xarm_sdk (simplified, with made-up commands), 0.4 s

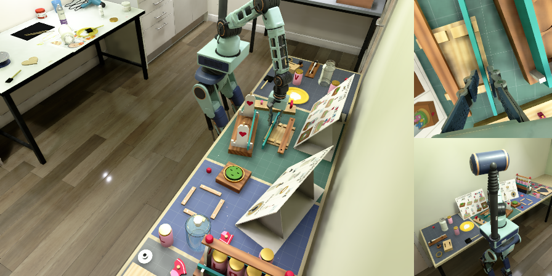R 428 -224 52, 0 0 -100, -100 -5 0, 22. Base. Camera 707 -1482 1141, -34 63 -70, 87 49 1
arm.set_servo_cartesian([428.2, -224.2, 52.4, 179.8, 0.2, -87.1])
arm.set_gripper_position(136)
base.move(0.0, 0.0, 0.0)

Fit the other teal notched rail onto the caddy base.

arm.set_servo_cartesian([428.2, -224.2, 42.4, 179.9, 0.2, -87.1])
